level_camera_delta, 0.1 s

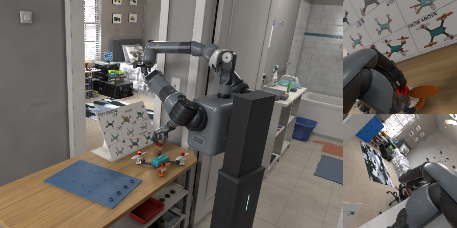R -128 358 1749, 11 90 41, -30 -37 88, 96, tips 17 -13 122, 29 106 123, 6 107 125, -18 107 121. L -9 743 1608, -2 100 1, 98 2 -19, 17, tips 17 -29 123, 25 -63 125, 6 -63 124, -14 -43 56. Base. Camera 828, 3 32 95, 100 -8 0

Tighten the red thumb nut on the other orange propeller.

R500500500t500500500i500500500m500500500r500500500 L500499500499554501485t501486496i499508498m500506498r500500500 B500500500
